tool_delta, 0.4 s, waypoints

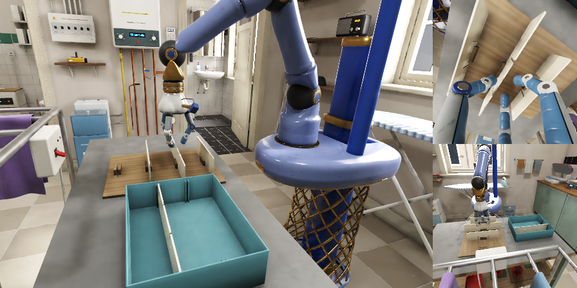R -121 256 721, 0 100 -1, -95 0 -30, 35, tips 0 -25 147, 22 13 147, -22 13 147. Base. Camera 353, 1 34 94, 100 -3 0

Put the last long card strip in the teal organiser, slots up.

R500500529500500500484t500510500i493497500m507496500 B500500500
